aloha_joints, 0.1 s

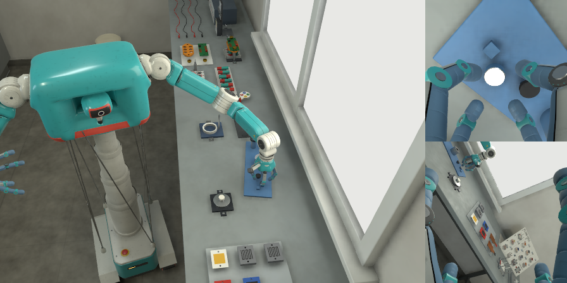R joints 11 42 17 109 126 -84 17, 377 -285 352, 11 99 -7, 94 -8 33, 126, tips 0 -73 123, 72 0 123, 0 72 123, -72 0 123. L joints 24 55 -9 63 -124 90 -125, 435 601 53, 1 -1 -100, -41 -91 0, 47, tips 0 33 123, 27 0 123, 0 -28 123, -27 0 123. Torso joints 565. Base. Camera 1338 43 1240, -69 25 -68, 34 94 0
[0.412, 0.966, -0.151, 1.100, -2.168, 1.567, -2.173, 0.38, 0.000, 0.033, 0.123, 0.027, 0.000, 0.123, 0.000, -0.028, 0.123, -0.027, 0.000, 0.123, 0.194, 0.740, 0.290, 1.897, 2.207, -1.458, 0.292, 1.00, 0.000, -0.073, 0.123, 0.072, 0.000, 0.123, 0.000, 0.072, 0.123, -0.072, 0.000, 0.123, 0.565, 0.000, 0.000, 0.000]

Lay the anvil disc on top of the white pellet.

[0.415, 0.963, -0.154, 1.096, -2.171, 1.563, -2.174, 0.33, 0.000, 0.032, 0.123, 0.022, 0.000, 0.122, 0.000, -0.023, 0.122, -0.022, 0.000, 0.122, 0.194, 0.740, 0.290, 1.896, 2.207, -1.459, 0.292, 1.00, 0.000, -0.073, 0.123, 0.072, 0.000, 0.123, 0.000, 0.072, 0.123, -0.072, 0.000, 0.123, 0.565, 0.000, 0.000, 0.000]
